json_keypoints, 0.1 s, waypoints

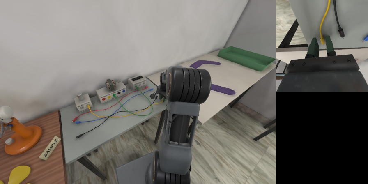R 447 -225 34, 6 -11 -99, 94 35 2, 24. Base. Camera 18 137 589, 68 -26 -68, -36 -93 0
{"arm": {"points": [440.4, -211.5, 153.2, 426.8, -232.4, 33.8, 467.8, -217.0, 34.4]}, "base": [0.0, 0.0, 0.000]}

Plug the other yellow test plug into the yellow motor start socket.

{"arm": {"points": [440.7, -212.9, 135.9, 425.8, -232.5, 16.5, 466.7, -217.1, 16.8]}}
